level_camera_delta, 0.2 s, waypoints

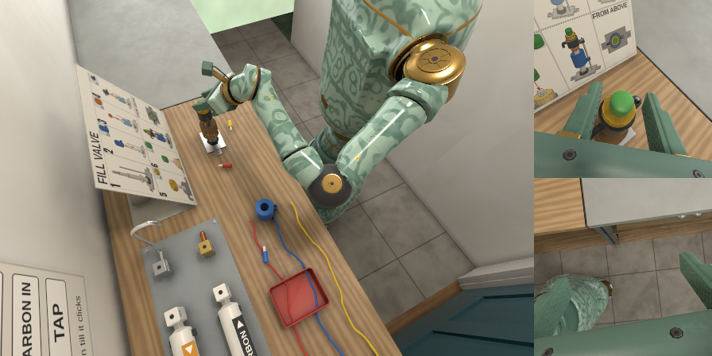R -29 431 982, -39 90 -19, -50 -4 86, 110. L -185 525 528, -76 57 32, 39 0 92, 42. Base. Camera 725, 0 88 47, 100 -1 0

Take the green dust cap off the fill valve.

R500500500 L497502500501500500500 B500500500
